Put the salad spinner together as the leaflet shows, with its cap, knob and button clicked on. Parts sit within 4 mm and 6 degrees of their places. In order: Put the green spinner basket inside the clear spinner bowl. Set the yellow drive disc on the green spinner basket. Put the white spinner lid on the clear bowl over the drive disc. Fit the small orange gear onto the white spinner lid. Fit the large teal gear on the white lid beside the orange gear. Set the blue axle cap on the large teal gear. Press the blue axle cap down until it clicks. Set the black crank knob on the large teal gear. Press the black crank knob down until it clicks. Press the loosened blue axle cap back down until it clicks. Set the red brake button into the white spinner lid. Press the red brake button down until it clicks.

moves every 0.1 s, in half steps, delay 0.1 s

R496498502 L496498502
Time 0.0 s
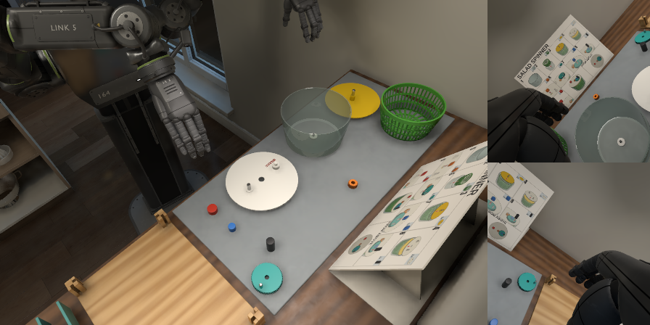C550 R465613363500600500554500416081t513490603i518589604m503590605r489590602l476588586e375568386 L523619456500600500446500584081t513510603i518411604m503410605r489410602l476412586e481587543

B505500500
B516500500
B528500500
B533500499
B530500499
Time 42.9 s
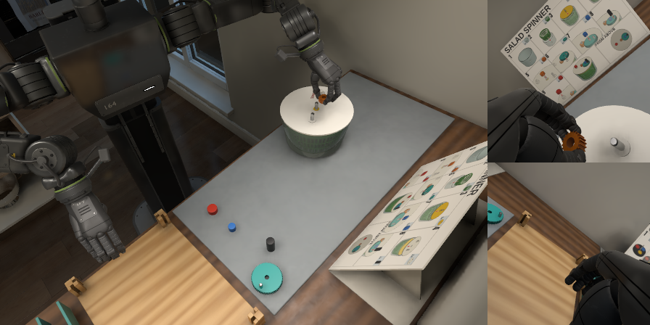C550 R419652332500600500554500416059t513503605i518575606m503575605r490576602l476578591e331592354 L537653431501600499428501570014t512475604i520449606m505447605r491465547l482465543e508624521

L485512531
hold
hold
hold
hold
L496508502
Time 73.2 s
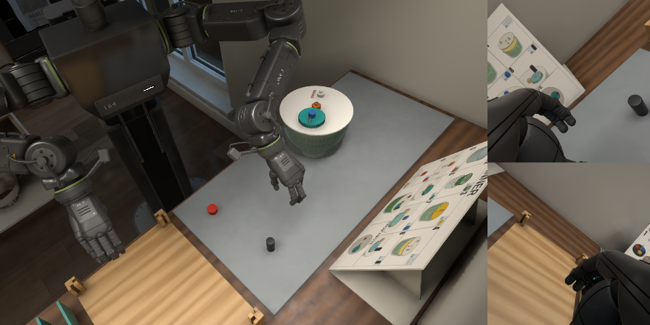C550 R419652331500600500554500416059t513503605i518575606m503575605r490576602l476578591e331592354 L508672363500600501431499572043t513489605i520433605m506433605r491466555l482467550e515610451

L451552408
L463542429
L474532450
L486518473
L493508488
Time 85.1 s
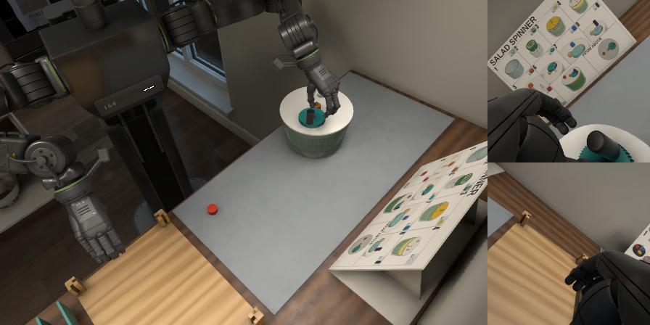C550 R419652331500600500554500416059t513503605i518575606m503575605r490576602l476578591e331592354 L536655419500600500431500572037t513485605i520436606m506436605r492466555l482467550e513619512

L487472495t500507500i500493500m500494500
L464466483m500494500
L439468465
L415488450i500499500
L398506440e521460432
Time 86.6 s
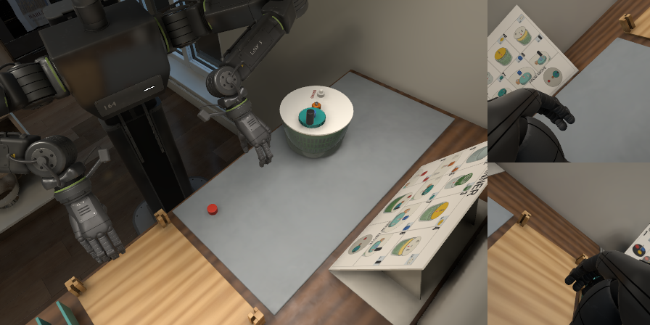C550 R419652331500600500554500416059t513503605i518575606m503575605r490576602l476578591e331592354 L489667391501600500431500572050t513492605i520429606m506429605r492466555l482467550e517601466

L394570441e434490348
L397572442e427506355
L405568445e426514373
L415562454e425514391
L435550465e439514420
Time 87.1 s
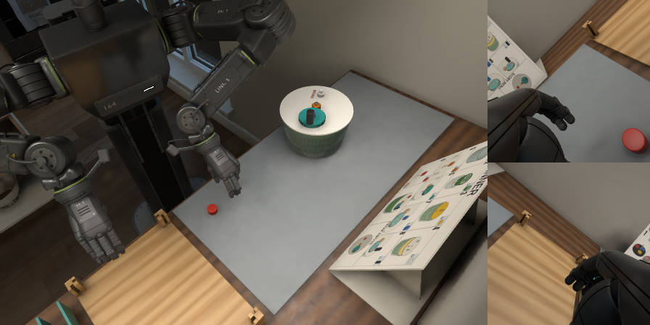C550 R419653331500600500554500416059t513503605i518575606m503575605r490576602l476578591e331592355 L467683378501600501431500572050t513492605i520429606m506429605r492466555l482467550e501601432

L452536475e454512444
L473522488
L487510495
hold
hold
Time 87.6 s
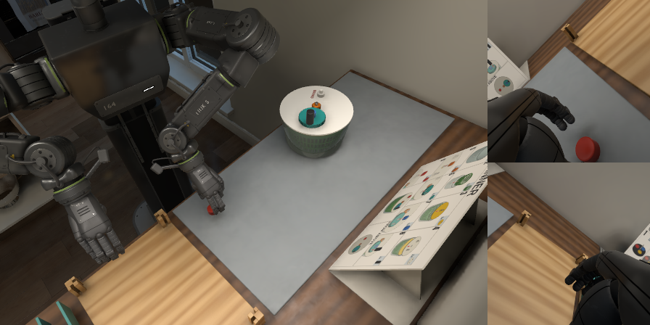C550 R418652331500600500554500416059t513503605i518575606m503575605r490576602l476578591e331592355 L459689373501600500431500572050t513492605i520429606m506429605r492466555l482467550e495602425

hold
hold
hold
L502500504
L503500503
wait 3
L500498504500506500500
L500498504500512500500
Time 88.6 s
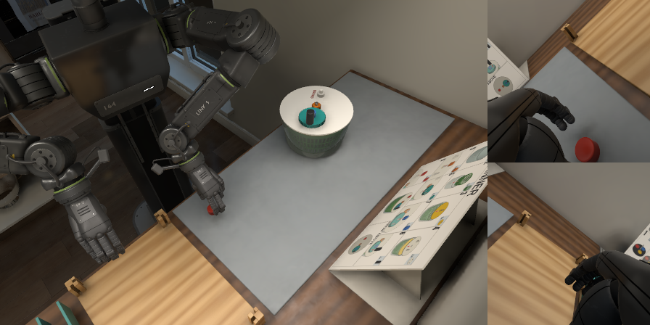C550 R419652331500600500554500416059t513503605i518575606m503575605r490576602l476578591e331592355 L460689373500600500431500572050t513492605i520429606m506429605r492466555l482467550e496602425

L502498504500524500500
L502498504500532500500
L501498502500540500500
L502500504501546502500e529504531
L500500504501550502500e536514537
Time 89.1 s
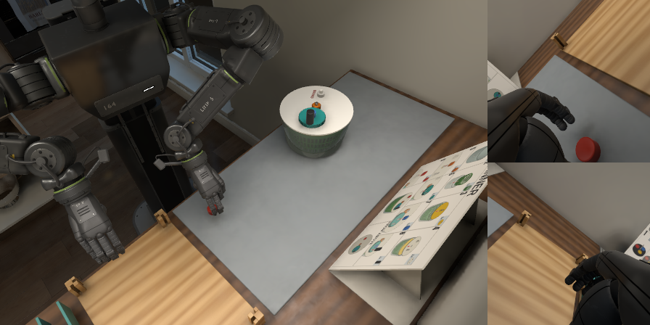C550 R419652331500600500554500416059t513503605i518575606m503575605r490576602l476578591e331592355 L460689373501600500446500584050t513492605i520429606m506429605r492466555l482467550e499602429

L502500504498552501500
L502498504498550501500e541524543
L502498504498550501500
L501498502500550500500e532518539
L501500502500552500500e529520537
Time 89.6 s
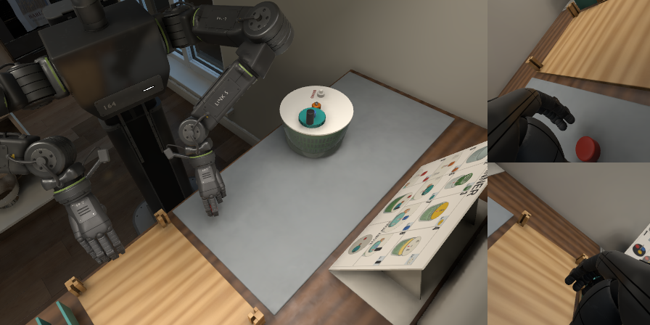C550 R419652331500600500554500416059t513503605i518575606m503575605r490576602l476578591e331592354 L460689373500600500478500598050t513492605i520429606m506429605r492466555l482467550e506605437

L501500502500552500500
L501498502498550501500e519510529
L501498502498550501500e515508524
L500500504498546501500e514508522
L502508504498538501500e511516515
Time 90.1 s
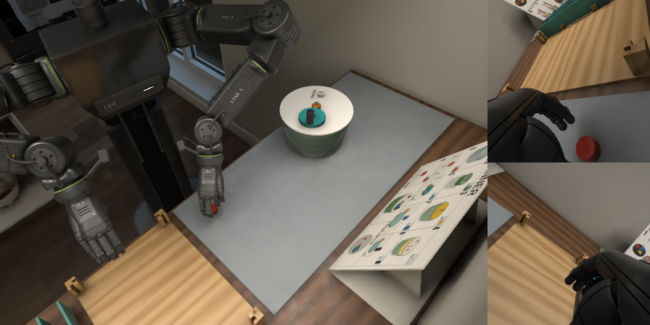C550 R419652331500600500554500416059t513503605i518575606m503575605r490576602l476578591e331592354 L460689373500600500514500599050t513492605i520429606m506429605r492466555l482467550e510607443

L501520502500526500500e506524504
L499532503500516500500
L499538503
L499530503
hold
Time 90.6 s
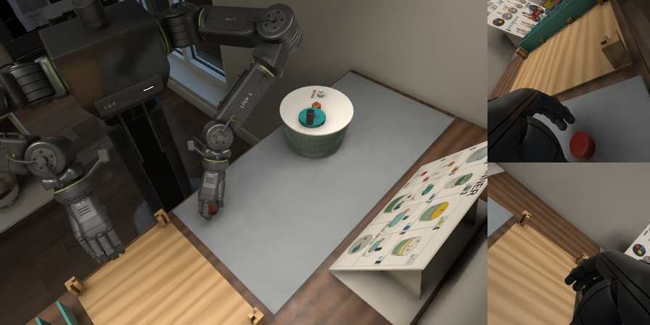C550 R419653331500600500554500416059t513503605i518575606m503575605r490576602l476578591e331592354 L460694374500600500529500596050t513492605i520429606m506429605r492466555l482467550e511612443

hold
hold
hold
Lt500497500i500502500m500503500
Lt500491500i500508500m500508500
Lt500488500i500511500m500512500
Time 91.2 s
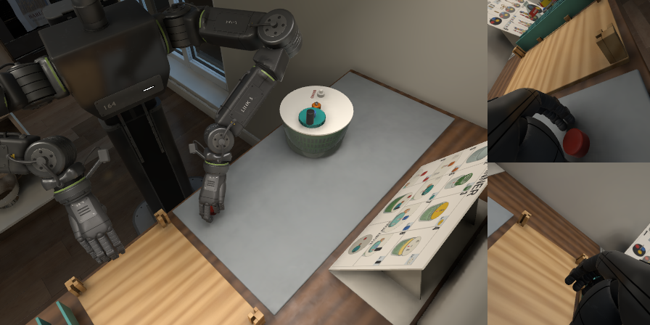C550 R419652331500600500554500416059t513503605i518575606m503575605r490576602l476578591e331592355 L460696374500600500529500596045t513489605i520432606m506432605r492466555l482467550e511613443

Lt500489500i500512500m500512500
Lt500489500i500509500m500510500
Lt500497500i500506500m500505500
Lt500500499i500502500m500501500
Lt500495498i500504499m500502499r500500499l500500499
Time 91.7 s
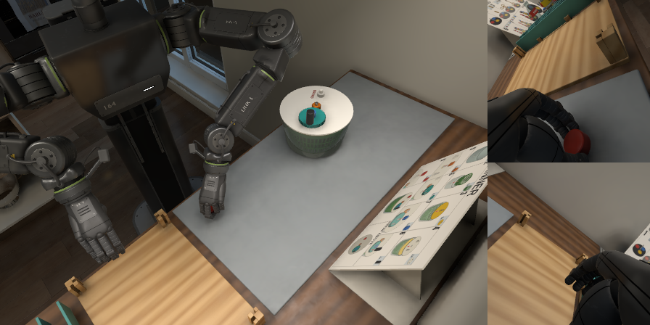C550 R419652331500600500554500416059t513503605i518575606m503575605r490576602l476578591e331592354 L460696374500600500529500596024t513480605i520444606m506444606r492466555l482467550e511613443

Lt501488497i499505498m499505498r500500497l501500498
Lt501485496i499507498m499506497
L499496503l501500498
L502484504500498500500t501486497i499508498m500507498r500500498l501500498
L508466509500496500500i499509498r500500498
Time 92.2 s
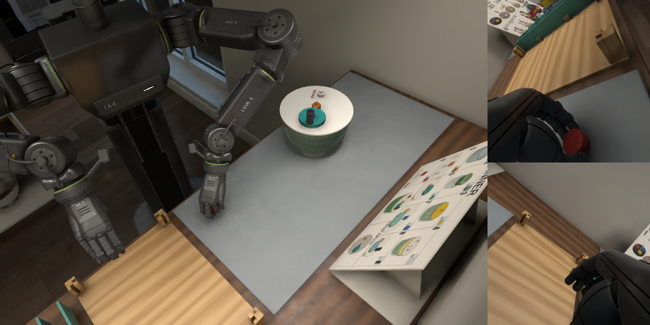C550 R419652331500600500554500416059t513503605i518575606m503575605r490576602l476578591e331592354 L460695374500600500528500596021t513478604i520444605m505445605r492466552l483467547e511613443

L524446526500492500500r500500498l500500498
L546432546500488500500e530468579
L567426565500484500500t501485496i499508498r500500498l500500498e538472612
L582424580500480500500e538488638
L591426589500476500500e532496654
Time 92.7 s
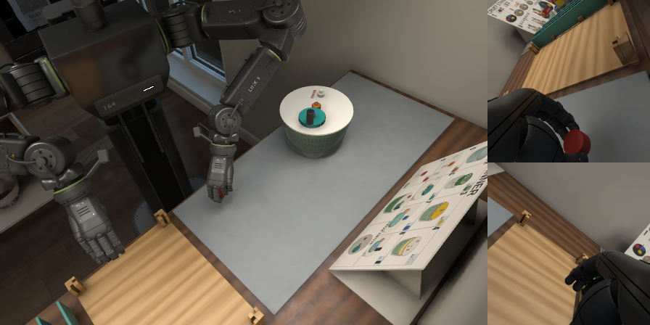C550 R419653331500600500554500416059t513503605i518575606m503575605r490576602l476578591e331592354 L470683382500600500520500598021t513479604i520444606m505445605r492466549l483467545e517607459

L595430594500472500500r499499498l500499499e523516664
L598434595500470500500
L598438597502470499500
L601440598502468499500
L602442600502468499500
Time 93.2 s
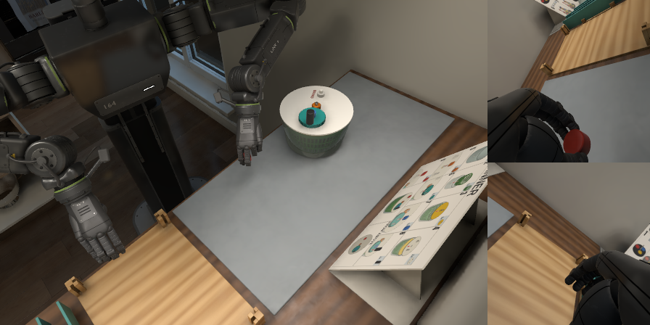C550 R419652331500600500554500416059t513503605i518575606m503575605r490576602l476578591e331592354 L488671399500600499502501600021t513479604i520444606m505445605r491465548l482466544e519610486

L602446600503466501500r500499499l500499499
L602448600502466499500
L605452601502468499500
L605452601502468499500e448564592
L605456603502468499500e448566581
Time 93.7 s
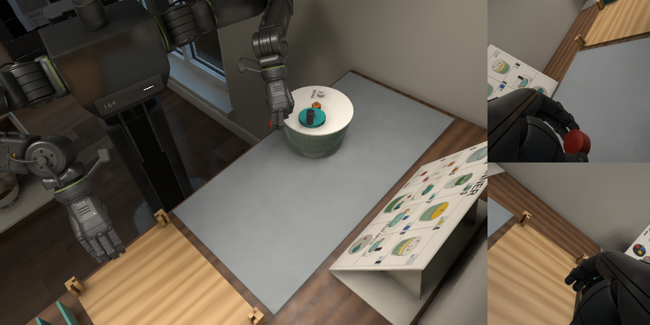C550 R419652331500600500554500416059t513503605i518575606m503575605r490576602l476578591e332592354 L510659420500600499478501597021t513479604i520444606m505445605r491464547l482465543e510623518

L605458603502470499500e453560562
L605464603500470500500e455546552
L605470603502472499500e459524546
L602482600502476499500e461504545
L593494590502480499500e469492535
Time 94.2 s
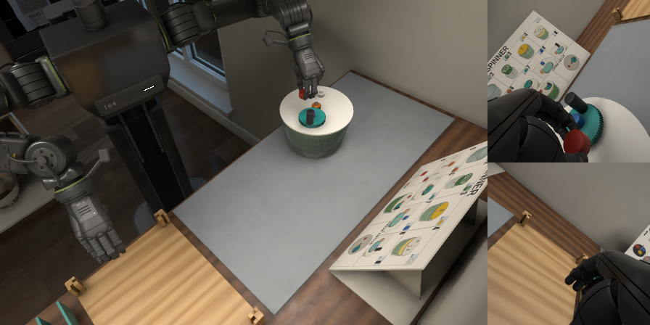C550 R419652331500600500554500416059t513503605i518575606m503575605r490576602l476578591e332592354 L531653440500600499459501591021t513479604i520444606m505445605r491464547l482465543e501631529

L571510569502484499500
L547520547502488499500
L524518526
hold
L502504506
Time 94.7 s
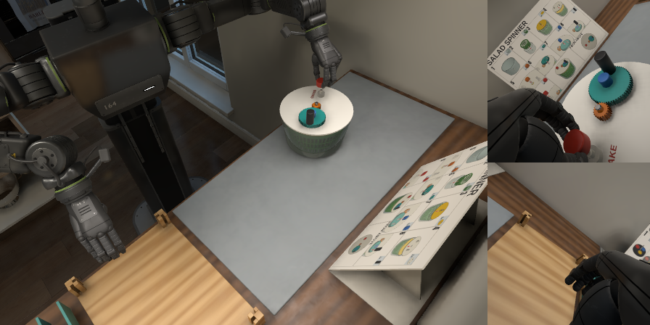C550 R419652331500600500554500416059t513503605i518575606m503575605r490576602l476578591e332592354 L541655449499600500453500588021t513479604i520444606m505445605r491464547l482465543e497631533

hold
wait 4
L496498500
hold
hold
hold
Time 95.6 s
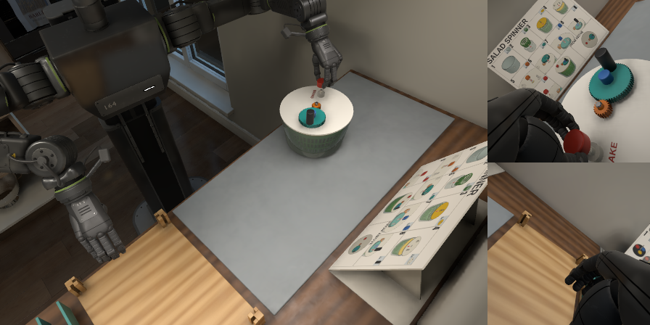C550 R419652331500600500554500416059t513503605i518575606m503575605r490576602l476578591e332592354 L541656449500600500452500588021t513479604i520444606m505445605r491464547l482465543e497631533

L498506501
L498514501
L498522501
L496526502
L496526502
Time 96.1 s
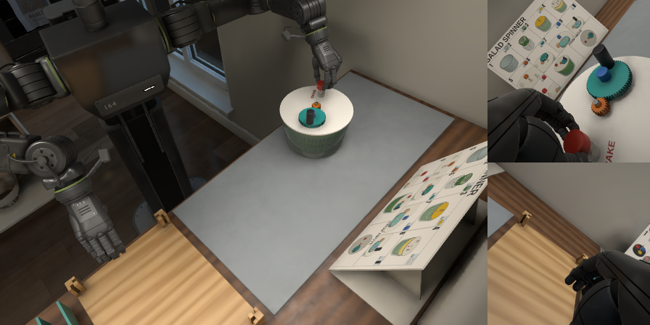C550 R419652331500600500554500416059t513503605i518575606m503575605r490576602l476578591e332592354 L541658449500600500452500588021t513479604i520444606m505445605r491464547l482465543e497631533

L496524502
L498516501
L498508501
hold
hold
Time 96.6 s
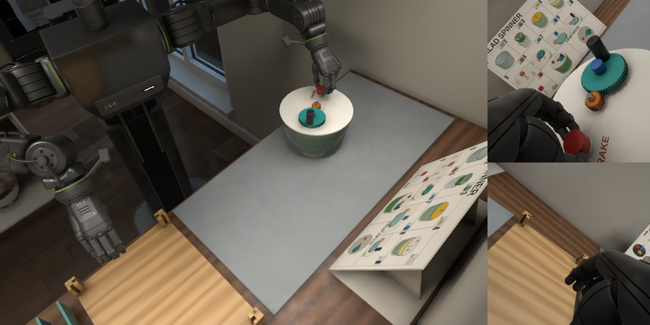C550 R419652331500600500554500416059t513503605i518575606m503575605r490576602l476578591e332592354 L541662449500600500452500588021t513479604i520444606m505445605r491464547l482465543e496631534

hold
L498500501t501493498i499504499m500503499
L498502501t501500500i500501500m500501500
Lt500501500i500499500m500499500
Lt500501500i500498500m500498500
Lt500501500i500497500m500497500
L496496502t500502500i500497500m500497500
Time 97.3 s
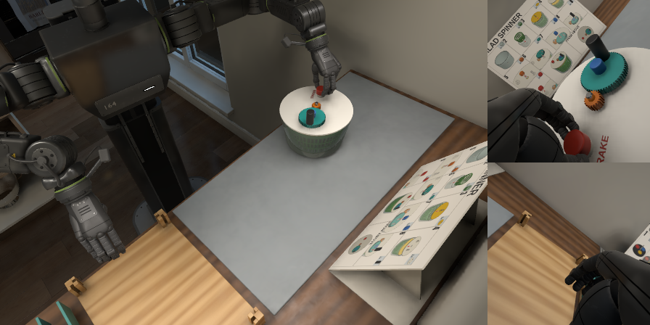C550 R419652331500600500554500416059t513503605i518575606m503575605r490576602l476578591e332592354 L541663449500600500452500588025t513481605i520443606m505444605r491464547l482465543e496631534

L496478502t500508500i500491500m500491500r500500502l500500502
L498458496i500491500m500490500r500501503l500501503
L509462476r500501506l500502505
L519480457r500501505
L517504460r500500503l500500503
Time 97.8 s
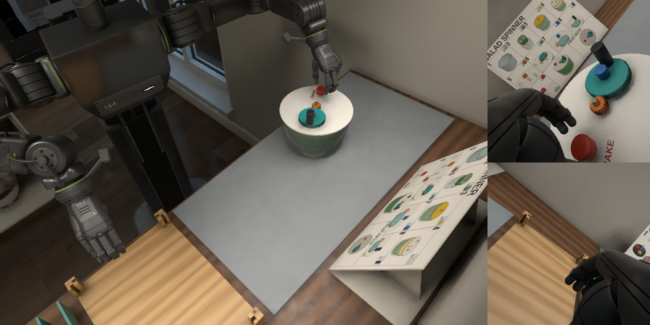C550 R419652332500600500554500416059t513503605i518575606m503575605r490576602l476578591e332592354 L542658447500600500452500588043t513488605i520433606m505433605r492465551l482467547e499629532

L510524474r500500502l501500501
L502532490r500500502l501500501
L499536498l501500501
L499536503t500498500l500500501e495510504
L501532502r500501501l500500501
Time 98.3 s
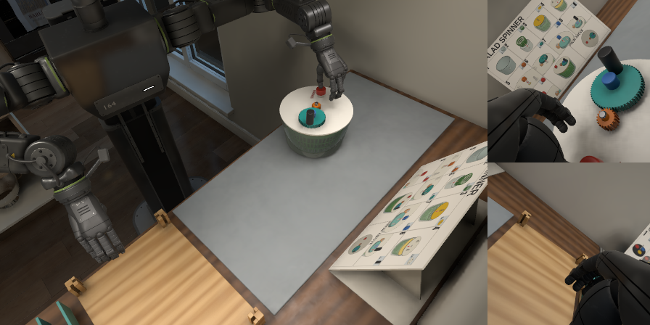C550 R418652332500600500554500416059t513503605i518575606m503575605r490576602l476578591e332592354 L544660443500600501452499588045t511490604i520432606m505432605r492466555l482467549e501627529

L503518503
L506500504t504498502
L504484505t505498502
L502472504
L499470503t503497501
